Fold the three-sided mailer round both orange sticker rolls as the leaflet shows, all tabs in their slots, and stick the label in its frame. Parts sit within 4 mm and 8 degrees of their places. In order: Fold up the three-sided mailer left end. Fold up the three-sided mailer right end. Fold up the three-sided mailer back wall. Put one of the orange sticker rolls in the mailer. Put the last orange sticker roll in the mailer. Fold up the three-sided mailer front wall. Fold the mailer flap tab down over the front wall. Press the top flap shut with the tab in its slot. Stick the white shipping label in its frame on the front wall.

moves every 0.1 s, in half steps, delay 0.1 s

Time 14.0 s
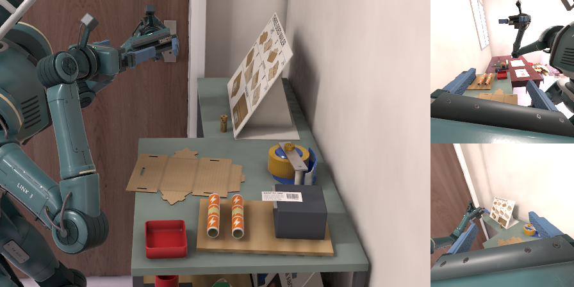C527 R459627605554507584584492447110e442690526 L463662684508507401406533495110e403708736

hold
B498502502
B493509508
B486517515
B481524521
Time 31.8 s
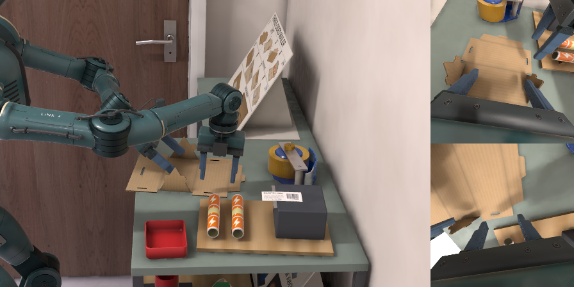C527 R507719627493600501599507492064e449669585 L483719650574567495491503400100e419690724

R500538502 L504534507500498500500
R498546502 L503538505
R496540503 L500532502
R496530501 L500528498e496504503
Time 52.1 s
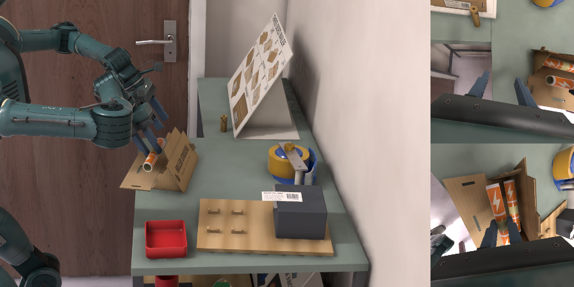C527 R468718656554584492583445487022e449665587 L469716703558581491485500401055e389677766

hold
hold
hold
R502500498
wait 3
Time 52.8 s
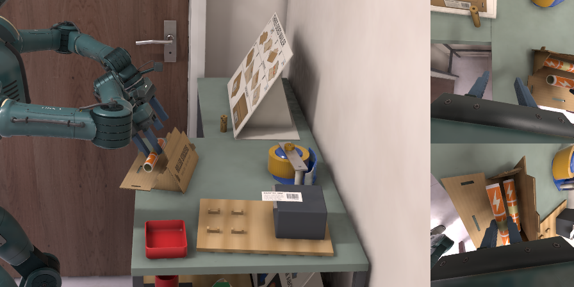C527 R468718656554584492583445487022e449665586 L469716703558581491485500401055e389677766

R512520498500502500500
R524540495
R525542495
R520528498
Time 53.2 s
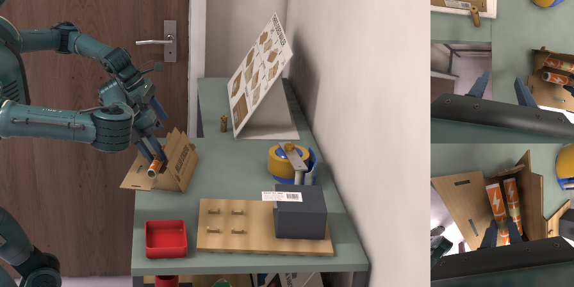C527 R471723655554584491583446487022e449667586 L469716703558581491485500401055e389677766

R510516500
R504508499500500500510
R500502500500500500507
R500500500
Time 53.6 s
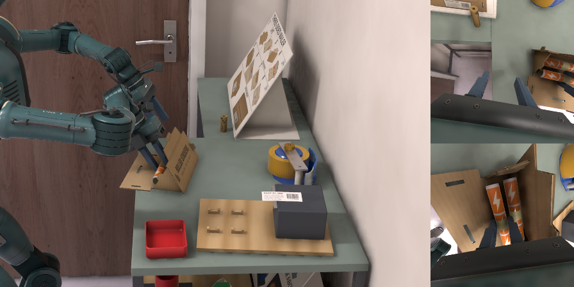C527 R473726655554584491583445487028e449669585 L469716703558581491485500401055e389677766

hold
R500500500502500500504
R496496501
R492488502
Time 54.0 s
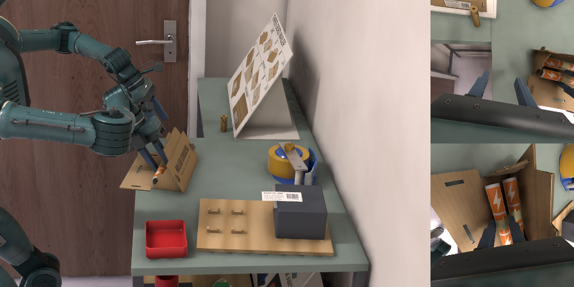C527 R473726655554584492583445486032e449669585 L469716703558581491485500401055e389677766

R482472500502498500500
R474458491504496499500
R470458472512492500500
R474466454520488498500 L498502490
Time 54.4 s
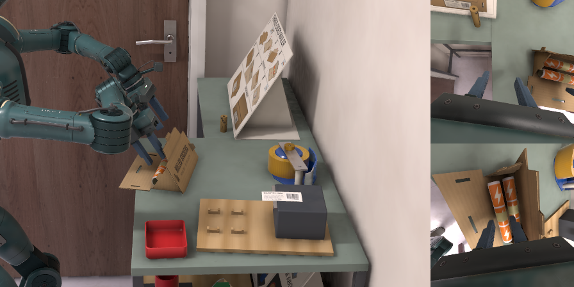C527 R469719654554584495583446487032e449667583 L469716703558581491485500401055e389677766

R478474441526486497500 L494508452
R478476435528484496500e459494370 L488514415
R476476433530482498500e441494361 L486518395
R476474435530482498500 L486520393
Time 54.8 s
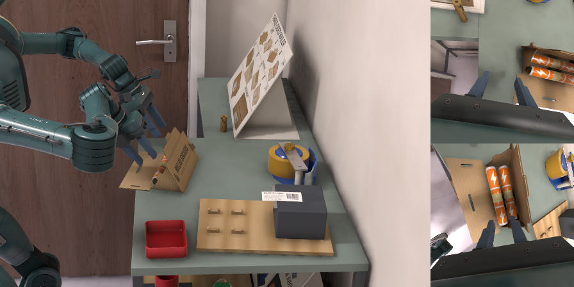C527 R463713639555581521583447486032e441665552 L468719688558581491485500401055e399680758

R480474443530482496500 L486520395
R488474453530482496497 L487518397e558520423
R497476466528482496500 L486518395
R506478478530482496500 L486518401
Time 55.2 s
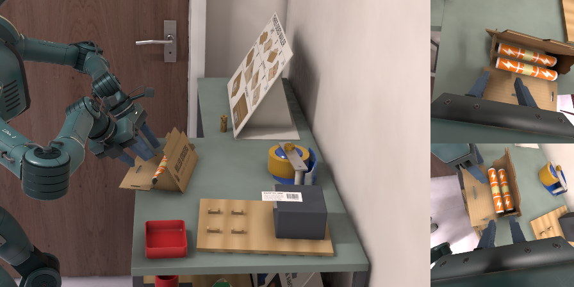C527 R461708629553573543584448485029e427665533 L465723668558581491485500401055e409685746

R516480497530482496500 L490512441
R524480509530482496495 L498502482
R531480520530482496500
R535480523530482498500 L500500500
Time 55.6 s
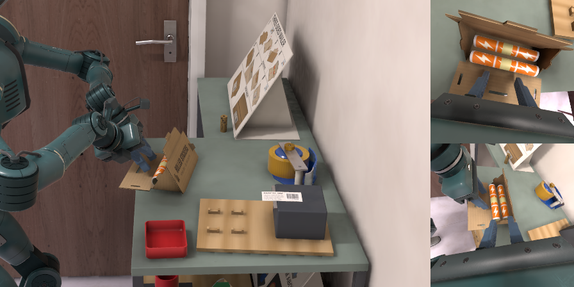C527 R465703628548560564584448486024e414665523 L464725657558581491485500401055e415688735

R533482524530482498500
R533482522528484496500
R521488512518490496500
R509494504507496496497
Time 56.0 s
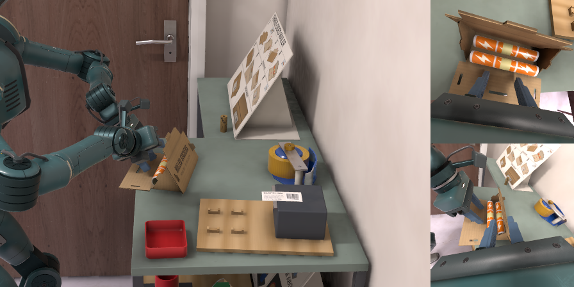C527 R472700633539544581585450486024e415665523 L464725657558581491485500401055e415688735

hold
hold
hold
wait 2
R508510517
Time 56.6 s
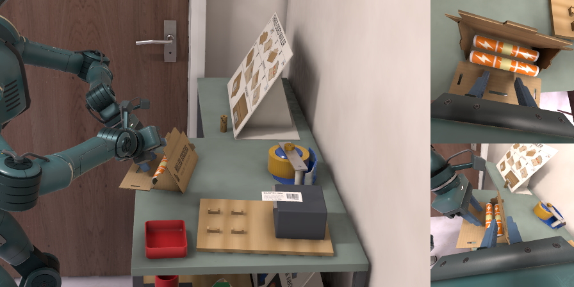C527 R472699634539543581585449486021e415665523 L464725657558581491485500401055e415688735

R516522536
R521526543
R520522537e537512531
R514518530e527510523
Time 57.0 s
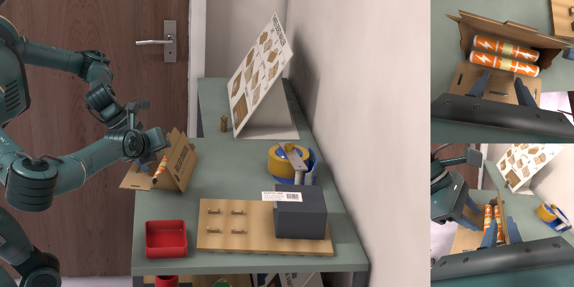C527 R475704641539543581585449486021e421668528 L464725657558581491485500401055e415688735

R511512522
R506506511
hold
hold
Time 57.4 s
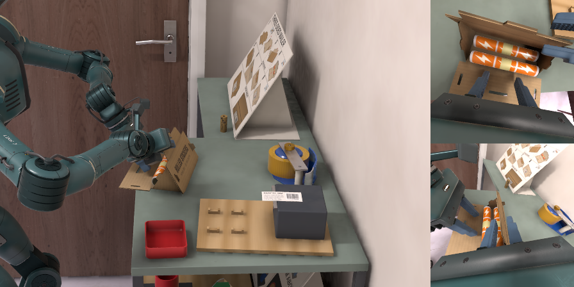C527 R477706645539543581585449486021e425670532 L464725657558581491485500401055e415688735

R500500500500500500479
hold
hold
hold
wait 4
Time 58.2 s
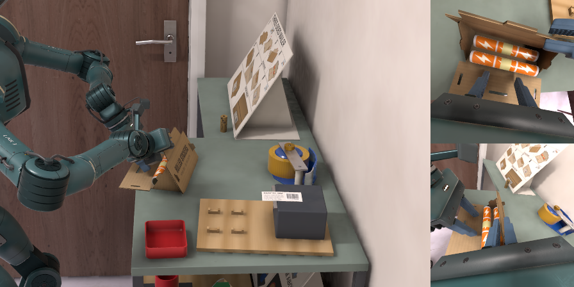C527 R477706645539543581585449486005e425670532 L464725657558581491485500401055e415688735

hold
hold
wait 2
L514510497500502500500
L524516495
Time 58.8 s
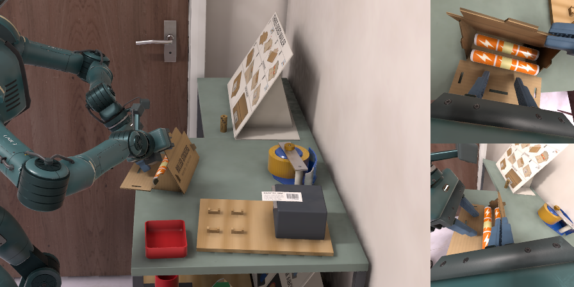C527 R477706645539543581585449486002e425670532 L464725657558581491484500401055e415688735

L524514495
L516504497
L512500498
L514500497
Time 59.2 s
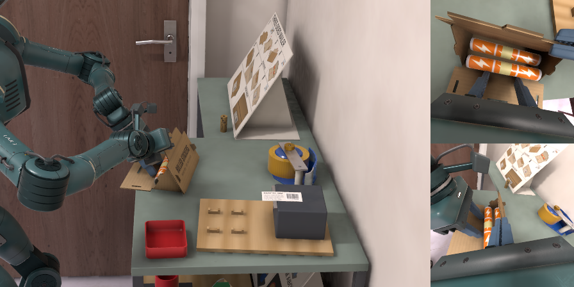C527 R477706645539543581585449486002e425670532 L469727656558581491484500401055e415688733

L514500497
L512500498
L510500498
L510498498
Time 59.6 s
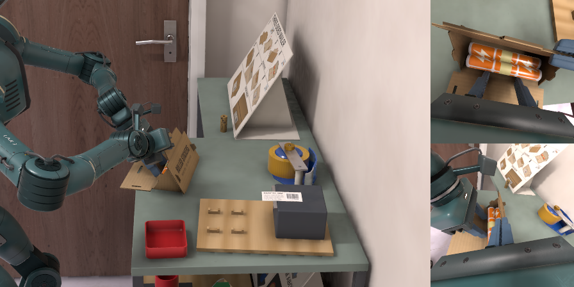C527 R477706645539543581585449486002e425670532 L471727656558581491484500401055e416688732

hold
L502500500
hold
L494500501500500500496
L467492507
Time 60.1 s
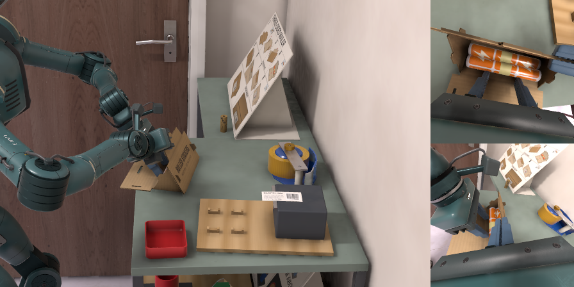C527 R477706645539543581585449486002e425670532 L473727655558581490484500401055e416688732

L435488513500500502500
L409492517501500506500
L402500518502500510500e485502526
L418510517502500512500
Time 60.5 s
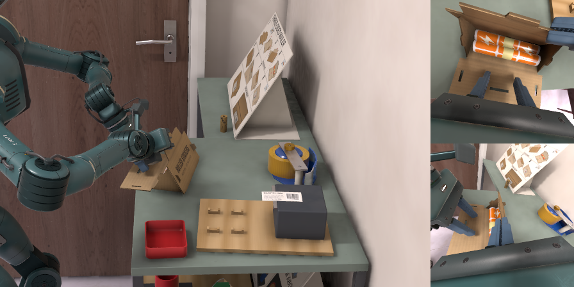C527 R477706645539543581585449486002e425670532 L457725658556582491483500401051e413689737

L441518512502500512500
L469516506
L490506502
hold
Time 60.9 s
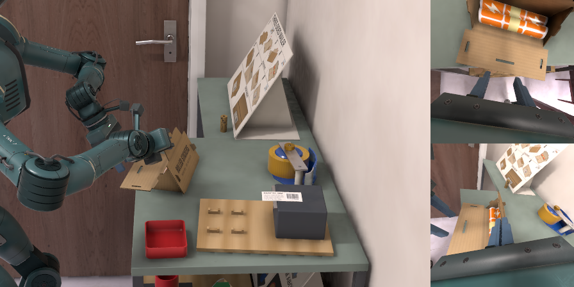C527 R477706645539543581585449486002e425670532 L447728660551585491483500401051e411690739

hold
hold
hold
L502500498
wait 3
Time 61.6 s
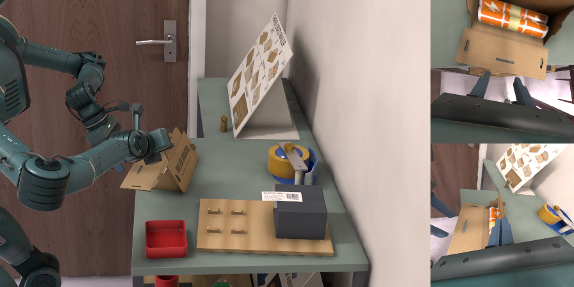C527 R477706645539543581585449486002e425670532 L447728660551586492483500401051e411690739

R500490500501500504500 L502500500
R502480500502500508500
R502474500502500510500 L504500499
R502474500502500508500 L506500499
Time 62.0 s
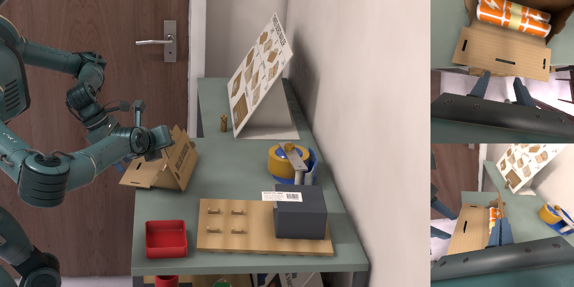C527 R477703645538544582587453485002e425668532 L447728659551586492483500401051e412690739

R502484498501500504500 L514500497
L522498496
R500508500500500498500 L522488496498500492500
R498518502499500494500 L520476496497500484500
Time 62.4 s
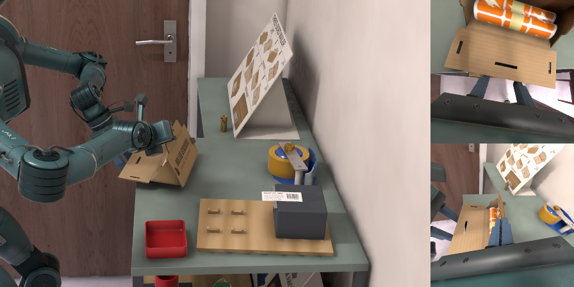C527 R478700644537544582588455485002e426666532 L451728659551585491484500401051e412690738

R496524503498500492500 L524468495496500478500
R495524503499498494500 L529462494495500475500
R495518503501498496500 L537462492495500475500
R496510503 L545466493495500475500
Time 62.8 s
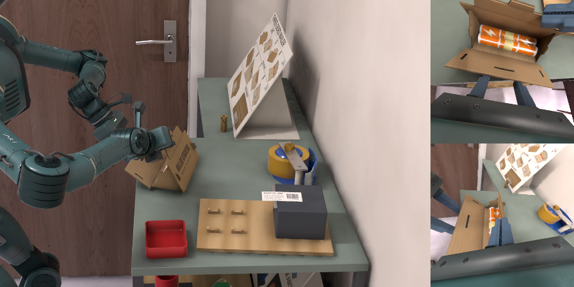C527 R478705644539543581586450486002e425669532 L456721658564576489483500401051e412688738

L553472489495500476500
L555478491496500482500
L557488490498500488500e512488487
L555498491
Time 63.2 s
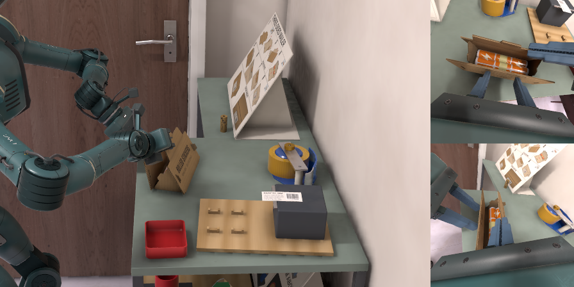C527 R477706644539543581585450485002e425670532 L467715656575565487483500401051e413687737

L547506490
L537510492500500500500
L527512494
L520512496
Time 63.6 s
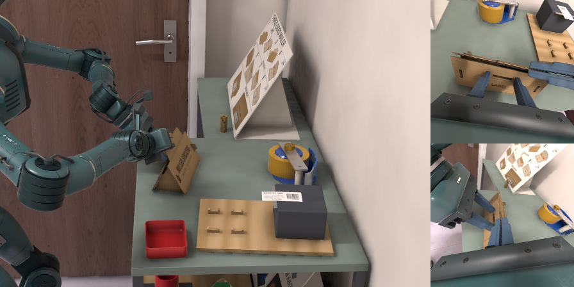C527 R477706644539543581585450486002e425670532 L477716655576564488484500401051e416686734

R496500501500500500500 L514510497
R495500503500498500500 L508508500500500500484
L489496504
L467478509500498502461
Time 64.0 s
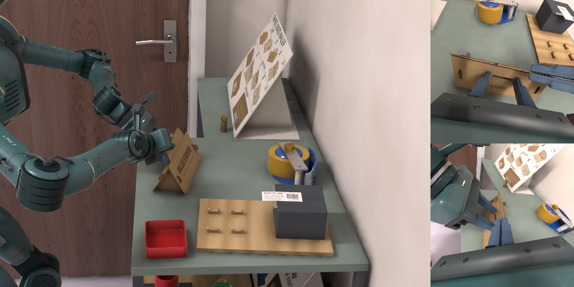C527 R478706644540543581585449485002e425671532 L478717654576564487483500401045e416686733

L461454510
L469442510500500500469
L491440506
L511442502
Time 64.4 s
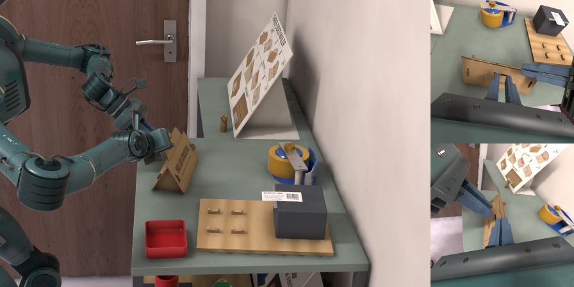C527 R477706645539543582585449486002e425670532 L471707656576564487483500401009e416683736

L528450496e514464491
L538460494
L528478496
L510492498
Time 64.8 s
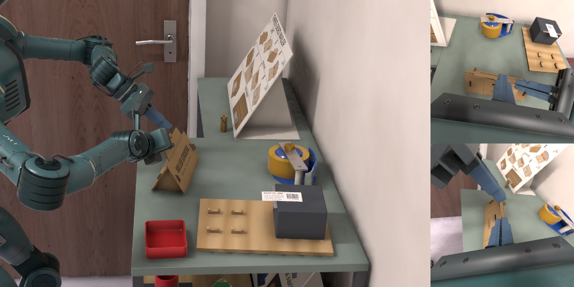C527 R477706645539543582585449486002e425670532 L477697655576564487484500401000e418677735

L502498500
hold
hold
hold
L506510499
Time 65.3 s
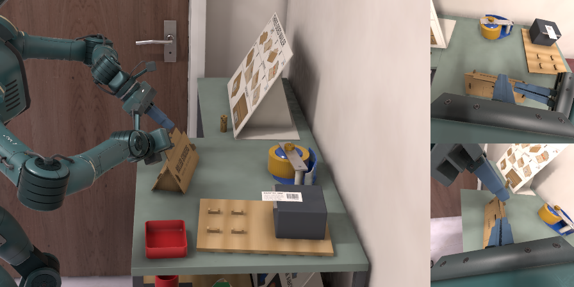C527 R477706645539543582585449486002e425670532 L478697655576564487484500401000e419676734

L510520498
L500522500
L486518503
L480516504
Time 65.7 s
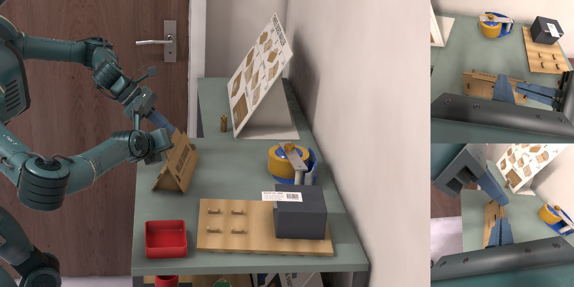C527 R477706645539543582585449486002e425670532 L478700655576564487484500401000e419678734

L482520504
L482530504
L484534503
L494526501
